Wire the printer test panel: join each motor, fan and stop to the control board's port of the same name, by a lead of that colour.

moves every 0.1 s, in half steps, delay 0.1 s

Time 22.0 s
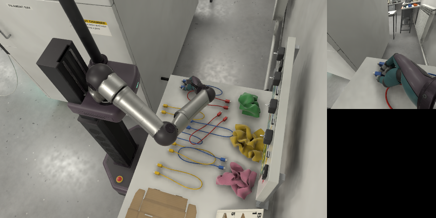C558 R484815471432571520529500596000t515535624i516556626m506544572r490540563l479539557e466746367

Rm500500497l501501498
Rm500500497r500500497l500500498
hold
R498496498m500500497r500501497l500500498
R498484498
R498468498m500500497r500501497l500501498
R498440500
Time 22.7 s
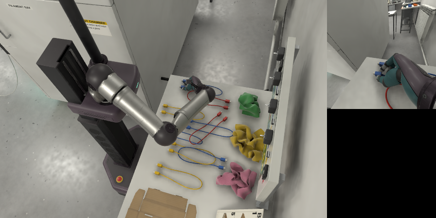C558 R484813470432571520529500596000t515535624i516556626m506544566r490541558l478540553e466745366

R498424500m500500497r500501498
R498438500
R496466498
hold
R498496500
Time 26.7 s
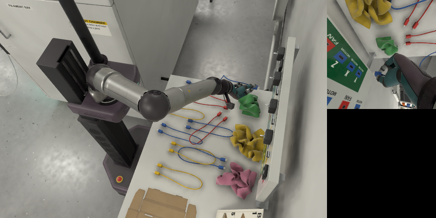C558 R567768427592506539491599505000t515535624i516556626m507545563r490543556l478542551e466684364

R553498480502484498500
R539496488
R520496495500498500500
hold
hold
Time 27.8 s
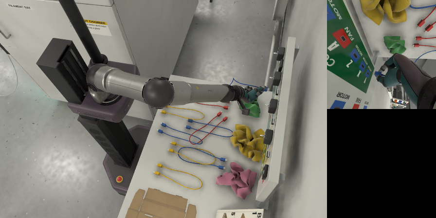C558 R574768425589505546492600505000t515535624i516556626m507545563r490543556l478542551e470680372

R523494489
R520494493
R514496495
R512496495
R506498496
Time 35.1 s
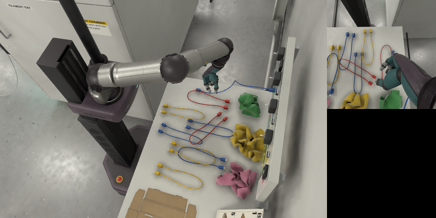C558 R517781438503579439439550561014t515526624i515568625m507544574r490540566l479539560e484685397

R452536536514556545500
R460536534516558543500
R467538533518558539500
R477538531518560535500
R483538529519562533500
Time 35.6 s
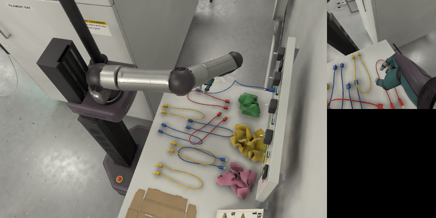C558 R507789447455579458459524588014t515526624i515568625m507544574r490540566l479539560e487701393

R495538528519564529500
R503538526519564525500
R515538525519566519500e478572445
R525538523517568513500
R533536519516566507500
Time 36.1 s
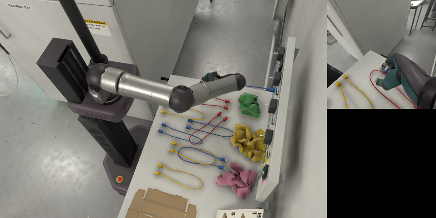C558 R508797455430571497504507600014t515526624i515568625m507544574r490540566l479539560e484717383

R535534516512560503500
R530532511510548498500
R524532509506536496500
R516526505504524496500
R508518502
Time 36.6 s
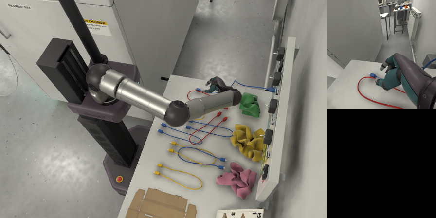C558 R515804459434570526537501593014t515526624i515568625m507544574r490540566l479539560e479724375

hold
R498502500500502498500
hold
hold
hold
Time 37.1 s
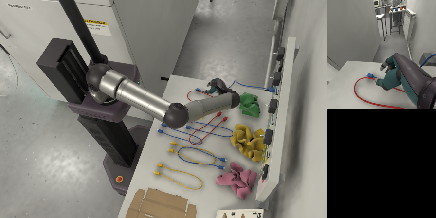C558 R515806459435571528540500592014t515526624i515568625m507544574r490540566l479539560e478725375

hold
R494498502
R473506511
R451514520
R441522521
R447524518
R467528511
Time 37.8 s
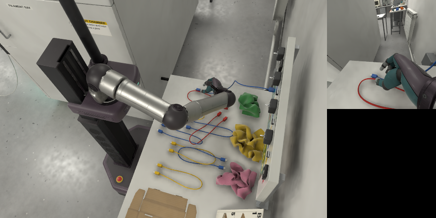C558 R508808462435571528540500592014t515526624i515568625m507544574r490540566l479539560e477725373

R484530505
R494526502
R496520500
R498512500
hold
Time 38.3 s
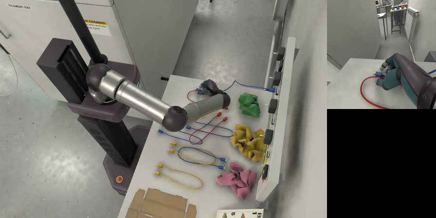C558 R505814463435571528540500592014t515526624i515568625m507544574r490540566l479539560e477729373

hold
R498498498
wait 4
R498498498
hold
hold
Rt500504500i500496500
hold
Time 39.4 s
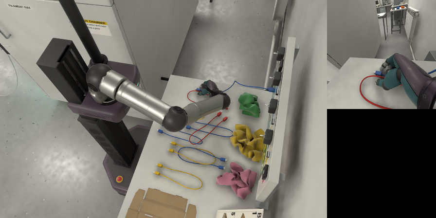C558 R505814463435571528540500592013t515527624i515567625m507544574r490540566l479539560e477729373

Ri500496500
Rt500503500i500496500
Ri500496500
Rt500503500i500496500
Rt500503500i501496500
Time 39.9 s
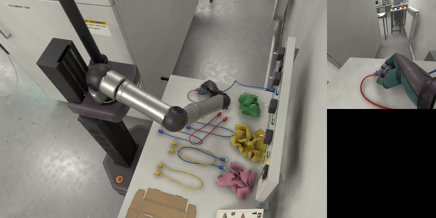C558 R505814463435571528540500592005t515532624i515561625m507544574r490540566l479539560e477729373

Rt500503500i501495500
Rt500504500i500501500
Rt500504500i500501500
Rt500505500
Rt500505500
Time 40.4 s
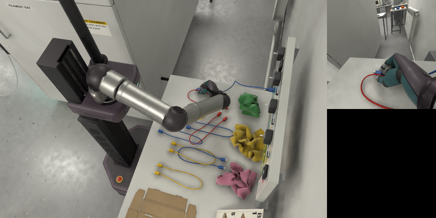C558 R505814463435571528540500592003t515535625i516562626m507544574r490540566l479539560e477729373

Rt500506500
Rt500506499i500499499
Rt500502499i500496499
Rt500510497i501488497m500500499r500500499l500500499
Rt501518493i503480493m500500497r500500497l501500497
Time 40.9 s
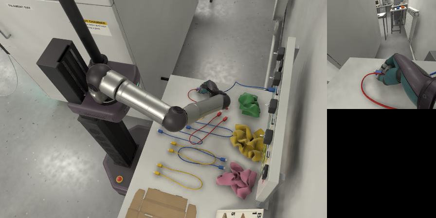C558 R505814463435571528540500592000t515538625i515561626m507544573r490540566l479539559e477729373

Rt502523491i504476491
Rm500500497r500500497l501501497
Rm500500497r500500497l501500497
Rm500500497r500500497l500500498
Rm500500497r500500497l500500498
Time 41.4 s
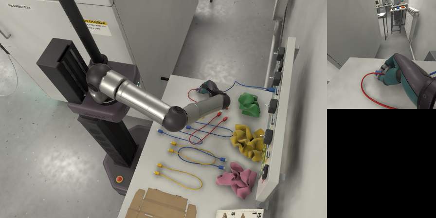C558 R505815463435571528540500592000t515538625i516559626m507544569r490540561l479539555e477729373

R498490498
R498476498m500500497r500501497l500501498
R498452498
R498428500m500500497l500501498
R498428500m500500497r499501499
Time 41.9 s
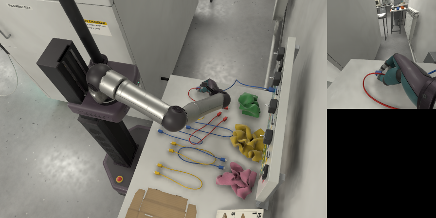C558 R505808463435571528540500592000t515538625i516559626m507544565r491541557l479540552e477724372

R496452500
R496478500
R498494500m500501500r500501499l500501499
hold
hold
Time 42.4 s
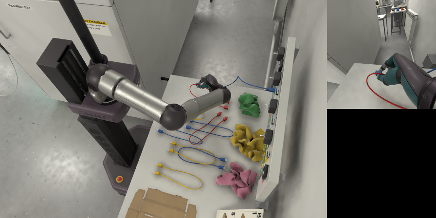C558 R505802463435571528540500592000t515538625i516559626m507545563r490542556l478542551e477720371

hold
R498528498
R498554500e501548512
R500564506
R501552514
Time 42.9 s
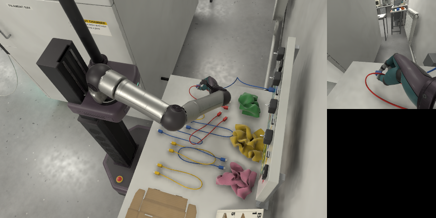C558 R505809463435570528540500592000t515538625i516559626m507545563r490542556l478542551e477725372

R501536512
R500522506
hold
hold
hold
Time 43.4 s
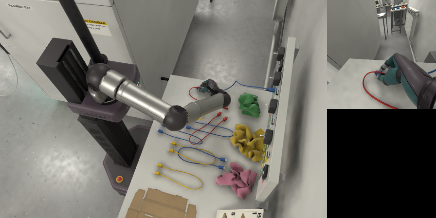C558 R506814465435571528540500592000t515538625i516559626m507545563r490542556l478542551e477729375

R498498500r500501500
Rt502515494i503485494m499500502r500500502l500499501
Rt501500498i501498498m499499504r500498506l501499503
Rt500489500i499507500m500498509r500498505l501498507
Rt500488500i498508500m500499505r500499507l500499505
Rt500489500i498508500
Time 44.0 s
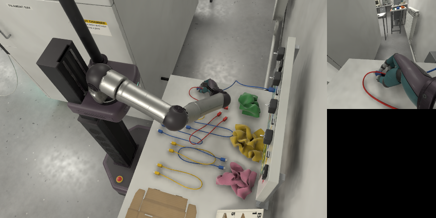C558 R506814465435571528540500592009t515530624i516565625m506543570r490540562l479540556e478729375

Rt500496500i499503500m500500502r500499503l500500502
Rm500500502r500500502
Rm500500502r500500501
Ri500499500m500500502l500500501
R498496498m500500502
R496482496
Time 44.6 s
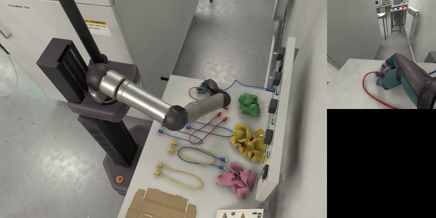C558 R506814465435571528540500592015t515526624i515568625m506543573r490540566l478540559e478729375

R500464492l501500501
R521454479
R543454468
R553466474
R545478488
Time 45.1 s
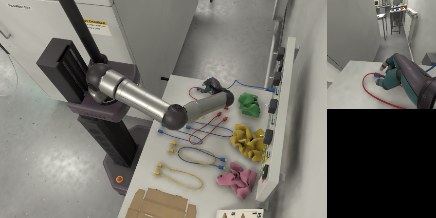C558 R512806460435571528540500592015t515526624i515568625m506543574r490540566l479539560e478724374

R526490499
R512494501
R504498500
hold
hold
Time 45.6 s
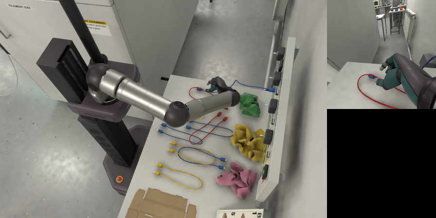C558 R515805461435571528540500592015t515526624i515568625m506543574r490540566l479539560e479724376

hold
R488520505
R482538509
R478546507
R482536495
R483522479
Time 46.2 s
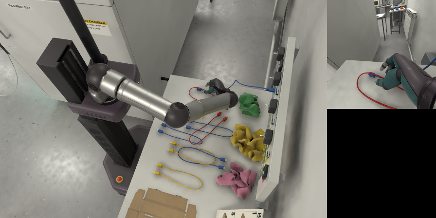C558 R513812462435571528540500592015t515526624i515568625m506543574r490540566l479539560e479728377

R484510465
R484502455
R484498453
R486496453
R488494459e483498473
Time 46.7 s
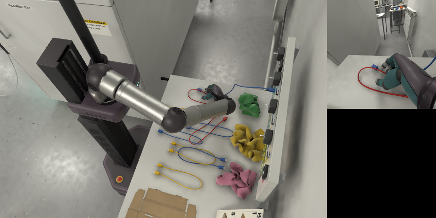C558 R509813452435571528540500592015t515526624i515568625m506543574r490540566l479539560e475728371

R497476474e489490479
R506458494
R517450517
R524456537
R528478553
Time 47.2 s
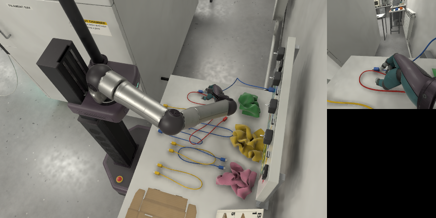C558 R512806453435571528540500592015t515526624i515568625m506543574r490540566l479539560e475724370

R530496555
R520506541
R511504521
hold
hold
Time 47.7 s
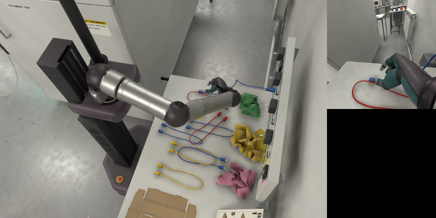C558 R516806460435571528540500592015t515526624i515568625m506543574r490540566l479539560e479725376

hold
hold
R502510500500492500500
R506522500500486500500
R508528502500482500500
R506524500500486498500
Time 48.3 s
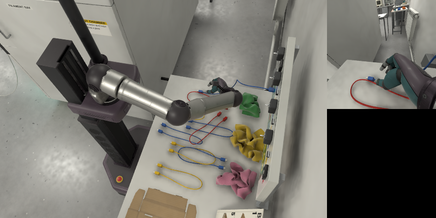C558 R517809460433571524534500594015t515526624i515568625m506543574r490540566l479539560e481728381

R502524500500490498500
R494528500
R476524499
R458514498
R452506498
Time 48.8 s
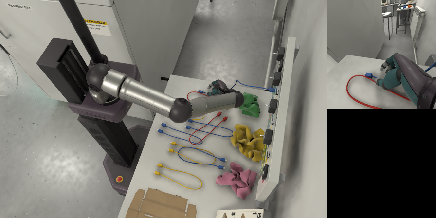C558 R515814460433571521529500596015t515526624i515568625m506543574r490540566l479539560e481731383

R456502498
R468500499
R476498499
hold
hold
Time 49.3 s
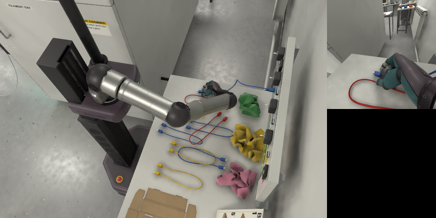C558 R508815460433571521530500596014t515526624i515568625m506543574r490540566l479539560e480730378

hold
R498500500
hold
hold
hold
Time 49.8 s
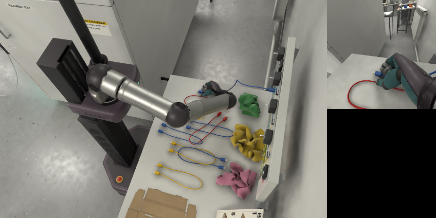C558 R508815460433571521530500596014t515526624i515568625m506543574r490540566l479539560e480730378

Rt500505500i500495500
hold
Rt500505500i500494500
Rt500504500i501494500
Rt500504500i501494500
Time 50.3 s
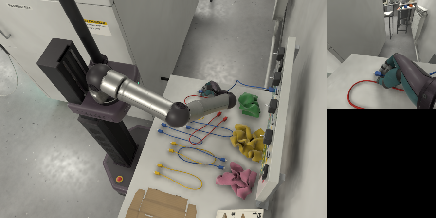C558 R508815460433571521530500596005t515532624i515561626m506544574r490540566l479539560e480730378

Rt500504500i501494500
Rt500504500i501494500
Rt500506498i501493498
Rt501515495i502484494m500500498r500500497l500500498
Rt502523492i504477490m500500497
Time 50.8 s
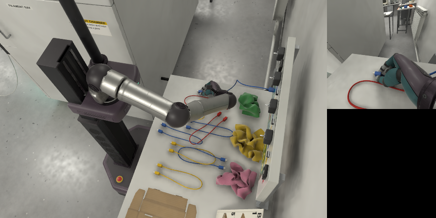C558 R508815460433571521530500596001t515534624i516556626m506544573r490540566l479540559e480730378

Rt502524491i504477490m500500497r500500497l500500497
Rm500500497r500500497
Ri504477490m500500497r500500497l501501498
Rm500500497r500500497l501501498
R498490500
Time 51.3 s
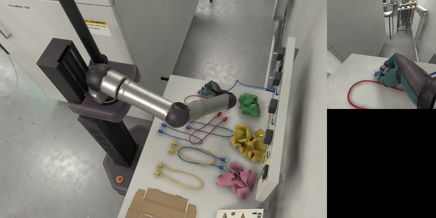C558 R508815460433571521530500596000t514535624i517556626m507544568r490540560l479540555e480730378

R498476498m500500497r500500497l500500498
R498452498
R498428498m500500497r500501497l500500498e497460480
R496428500
R496452500
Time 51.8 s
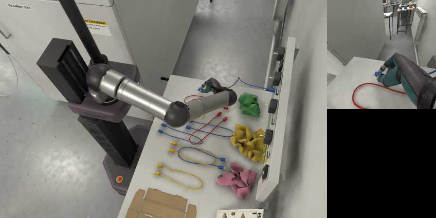C558 R508805460433571521530500596000t514535624i517556626m507544564r491541557l479541552e479723375

Rm500501498r499501499l500501499
R498494500
hold
Rr500502499
hold
R496492498498494498500
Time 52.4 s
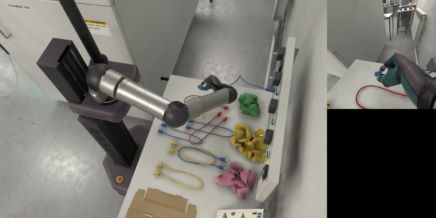C558 R508802460433571521530500596000t514535624i517556626m507545563r490543556l478542551e479722374

R492482494494480494500
R487472485487466485500
R481466473481454477500
R482458461475448471500
R484452455471446469500
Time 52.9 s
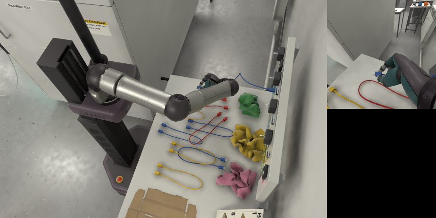C558 R505796454442581493502510599000t513535624i517556626m507545563r490543556l478542551e481711379

R492444454469446467500
R502438454468448465500
R510432454468452463500
R518426457466454460500
R524422459466454458500e476396535
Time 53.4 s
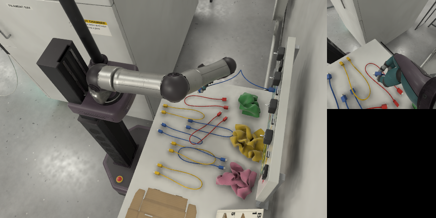C558 R508785444471587459475534591000t513535624i517556626m507545563r490543556l478542551e480687386

R530420461466454458500
R536418462468454459500
R542418462468456457500
R544418462470456457500
R548420462470456455500
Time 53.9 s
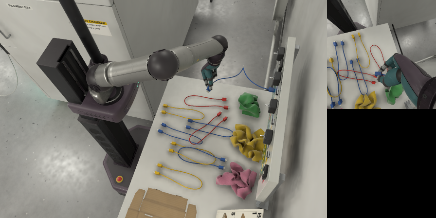C558 R518767435516576437464564568000t513535624i517556626m507545563r490543556l478542551e473666393

R552422460472454457500
R554426462472452457500e453440512
R556430462474450457500
R558434463478450457500
R560440461480448457500
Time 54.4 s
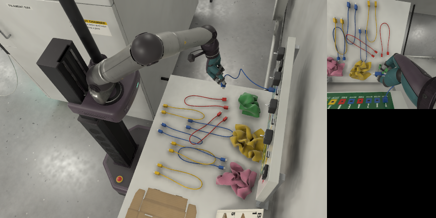C558 R532750427560550438469586540000t513535624i517556626m507545563r490543556l478542551e462652396

R560446461482446459500
R560456461484444461500
R562462459488440465500e461482466
R562472459489438467500e468492455
R560482457493436472500e475504443
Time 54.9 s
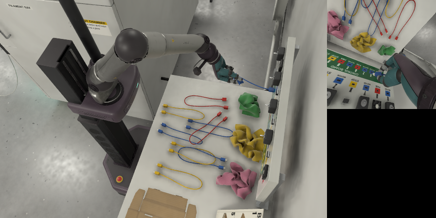C558 R548740420592522467483597519000t513535624i517556626m507545563r490543556l478542551e453646391

R558494459497434476500e481518435
R558506459499432480500
R556514460503434484500
R554522464505436488500
R549522470504442492500t506523492
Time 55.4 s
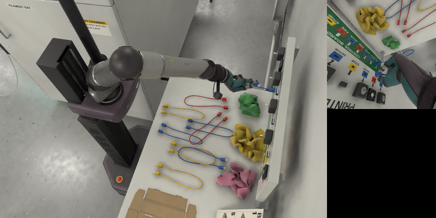C558 R561741413599508514490599512000t512536624i517556626m507545563r490543556l478542551e451652378

R543518478504450496500
R535512486504460500500
R530508491504468502500
R522504493504478502500
R514502497
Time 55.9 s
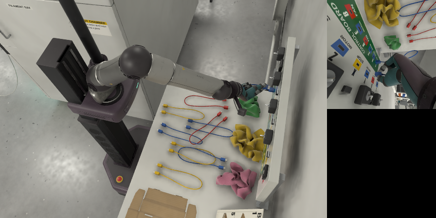C558 R569744411590507543487598512000t513536624i517556626m507545563r490543556l478542551e458654383

R504500498
R498498500500498500500
hold
hold
hold
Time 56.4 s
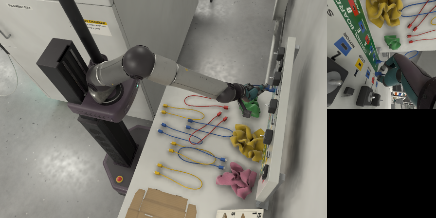C558 R570744411589507545486598512000t513536624i517556626m507545563r490543556l478542551e459655384

hold
R510498496
R520496495
R524496493
R520496493
R514498493
R510498494502502500500
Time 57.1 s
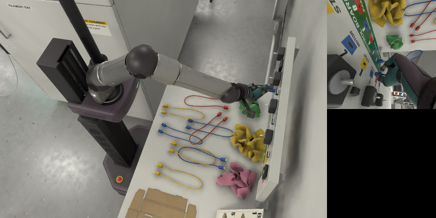C558 R574743410589507545486598512000t513536624i517556626m507545563r490543556l478542551e462657385

hold
R502498498
hold
R500498498
hold
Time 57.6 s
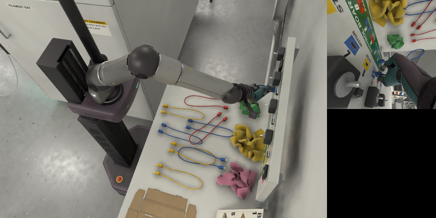C558 R575744410589507545486598513000t513536624i517556626m507545563r490543556l478542551e462657386

hold
hold
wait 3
Rt507522492
hold
hold
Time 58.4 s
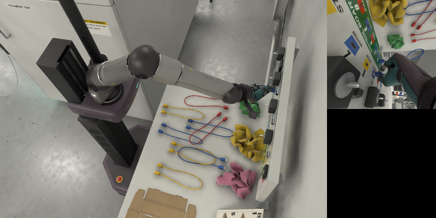C558 R575744410589507545486598513000t513536624i517556626m507545563r490543556l478542551e462657385

R502496496500500502500
R506494496500500504500
R508492494500500504500
R512492495502500504500
R512494493
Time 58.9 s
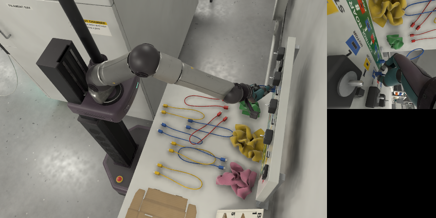C558 R576743410589509545484598513000t513536624i517556626m507545563r490543556l478542551e463657388

R514494493
R514492493500500500500
R514492495
R510492494500502500500
hold
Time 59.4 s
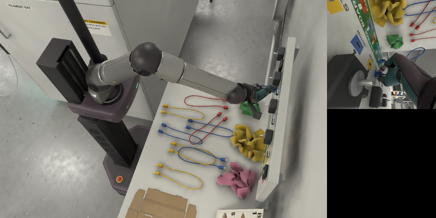C558 R577743409588510546482597514000t512537624i516557626m507545563r490543556l478542551e464658389

R504496498498502496500
R498498500498502494500
R498498500498502494500
hold
hold
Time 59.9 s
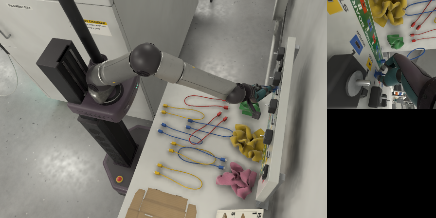C558 R577743409589508545484598513000t513537624i516557626m507545563r490543556l478542551e464657388

hold
R498498500500500500500
hold
hold
hold
R498498500
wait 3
Rt507521492i503477490
Rt503510497i501489496
Rt499500500i499500500
Rt499498500i499502500
Rt500496500i499504500
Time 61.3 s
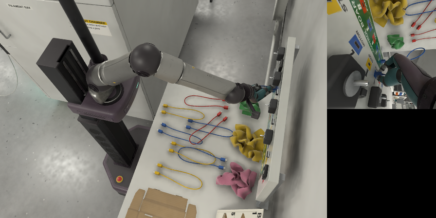C558 R577743409589508545484598513003t512534625i517559627m507545563r490543556l478542551e463657388

Rt502489500i499511499m500499503r500498502l500499502
Ri498511498m500499504r500499504l501497503
Rt502495500i499506499m500497506r500497504l500498505
Rm500499507r500499506
Ri500499500m500500506r500499503l500500502
